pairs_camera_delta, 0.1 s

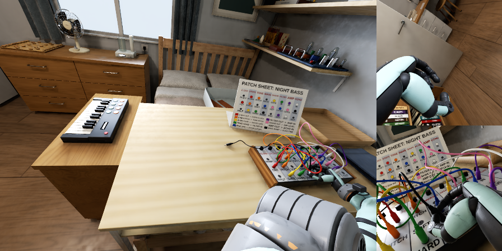R 518 191 606, -76 -12 64, 61 -47 64, 2, tips 15 28 90, 16 47 91, 6 38 52. L -673 314 -8, -12 87 48, 99 10 7, 12, tips 14 -22 91, 14 -57 91, 5 -37 62. Base. Head -45 32. Camera 1331, 13 -77 -62

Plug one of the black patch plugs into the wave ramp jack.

R: position x=+2 y=+0 z=-2 grip=-2 thumb thumb_x=+1 thumb_y=+8 thumb_z=-3 index index_x=+2 index_y=-9 index_z=-5 middle middle_x=+0 middle_y=+0 middle_z=+0 | L: position x=+0 y=+0 z=+0 grip=+1 thumb thumb_x=+0 thumb_y=+0 thumb_z=-1 index index_x=+0 index_y=+0 index_z=+0 middle middle_x=+0 middle_y=+0 middle_z=+1 | base forward=+0 left=+0 turn_left=+0.0 | head pan=+0.1 tilt=+0.0
